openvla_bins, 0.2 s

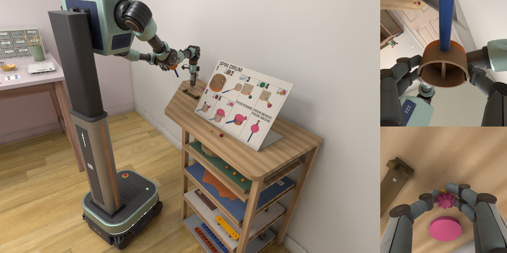R 17 -307 1672, -3 86 52, 17 -51 85, 8, tips 0 -13 145, 12 11 146, -12 13 146. L -126 -421 1532, 52 35 -78, 69 -71 14, 65, tips 0 42 145, 12 -40 146, -12 -41 146. Base. Camera 1544, 3 -86 -52

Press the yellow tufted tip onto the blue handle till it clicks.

128 120 123 128 128 128 0 128 128 128 128 128 128 128 128 128 128 128 128 128 128 128 101 128 128 128 128 128 128 128 128 128 128 128 128
